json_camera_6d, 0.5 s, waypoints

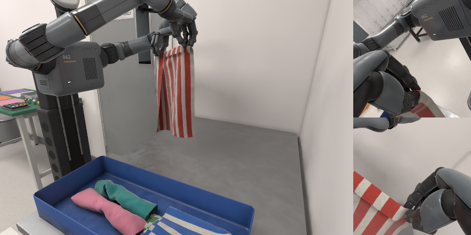R 32 -281 740, 25 81 52, 68 -53 51, 0, tips 17 43 121, 24 56 124, 6 56 123, -13 51 121. L -84 -299 903, -19 96 23, 87 6 48, 0, tips 16 -42 122, 24 -56 124, 6 -58 124, -13 -52 121. Base. Camera 1260, 0 -95 -32
{"right": {"position": [0.032, -0.281, 0.740], "rotation": [-0.694, -0.229, 0.682, 0.676, -0.533, 0.509], "gripper": 0.000, "thumb": [0.017, 0.043, 0.121], "index": [0.024, 0.056, 0.124], "middle": [0.006, 0.056, 0.123], "ring": [-0.013, 0.051, 0.121]}, "left": {"position": [-0.084, -0.299, 0.903], "rotation": [-0.447, -0.291, 0.846, 0.875, 0.058, 0.481], "gripper": 0.000, "thumb": [0.016, -0.042, 0.122], "index": [0.024, -0.056, 0.124], "middle": [0.006, -0.058, 0.124], "ring": [-0.013, -0.052, 0.121]}, "base": [0.000, 0.000, 0.000]}

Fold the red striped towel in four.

{"right": {"position": [0.032, -0.281, 0.740], "rotation": [-0.694, -0.229, 0.682, 0.676, -0.533, 0.509], "gripper": 0.000, "thumb": [0.019, 0.059, 0.114], "index": [0.023, 0.043, 0.119], "middle": [0.006, 0.051, 0.121], "ring": [-0.013, 0.051, 0.121]}, "left": {"position": [-0.084, -0.299, 0.904], "rotation": [-0.447, -0.291, 0.846, 0.874, 0.057, 0.482], "gripper": 0.000, "thumb": [0.019, -0.057, 0.116], "index": [0.023, -0.046, 0.120], "middle": [0.006, -0.053, 0.122], "ring": [-0.013, -0.052, 0.121]}, "base": [0.000, 0.000, 0.000]}
